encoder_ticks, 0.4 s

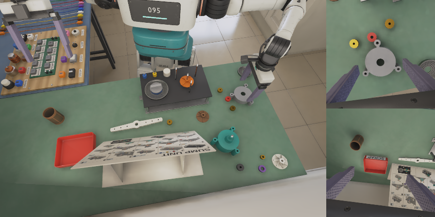R joints 151 75 -112 116 -72 91 -154, 418 -321 1125, 46 14 -88, -30 95 0, 128. L joints 91 107 -90 129 -90 91 -53, 264 448 872, -1 0 -100, -97 -25 1, 107. Torso joints 303. Base. Camera 769 166 1572, -43 -11 -90, -18 98 -3
3767,2901,776,3373,1234,3078,290,128,3089,3260,1019,3516,1028,3087,1442,107,303,0,0,2048

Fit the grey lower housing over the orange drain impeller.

3767,2901,776,3373,1233,3078,290,128,3082,3262,1011,3516,1019,3074,1439,107,303,0,0,2048
